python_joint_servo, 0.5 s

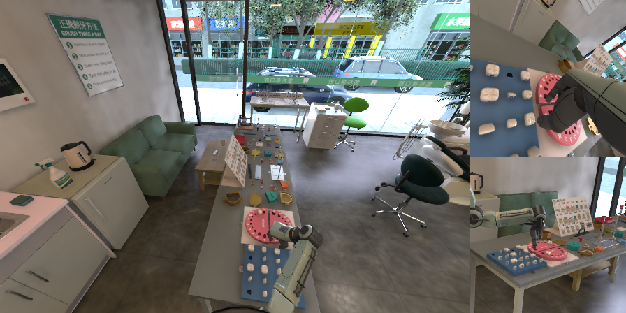R joints 34 14 89 36 -91 -81, 555 -175 76, 7 -6 -100, 65 76 0, 22, tips 20 28 148, 20 85 150, 8 53 90, -14 48 80. Torso joints 819. Base. Head 5 36. Camera 117 7 939, 81 7 -59, 8 -100 0
arm.servo_j([0.597, 0.238, 1.547, 0.631, -1.596, -1.408])
arm.gripper.move(0.022)
arm.move_thumb(0.020, 0.028, 0.148)
arm.move_index(0.020, 0.085, 0.150)
arm.move_middle(0.008, 0.053, 0.090)
arm.move_ring(-0.014, 0.048, 0.080)
torso.move(0.819)
base.move(0.000, 0.000, 0.000)
head.move(0.085, 0.626)

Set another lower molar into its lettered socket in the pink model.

arm.servo_j([0.609, 0.137, 1.669, 0.677, -1.784, -1.718])
arm.move_thumb(0.020, 0.027, 0.149)
arm.move_index(0.020, 0.084, 0.150)
